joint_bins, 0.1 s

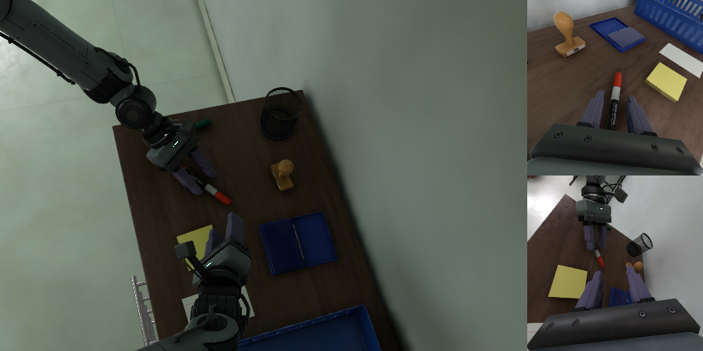R joints 21 32 -41 58 -45 19 131, 493 -168 145, 32 80 -52, 68 18 71, 42. L joints 22 -9 6 17 -31 -4 135, 491 -16 24, 49 -62 -62, -78 -62 0, 40. Torso joints 712. Camera 354 -448 1106, 22 35 -91, 95 -28 13

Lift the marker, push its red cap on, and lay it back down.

128 128 128 128 128 128 128 114 120 127 129 144 127 120 130 108 128
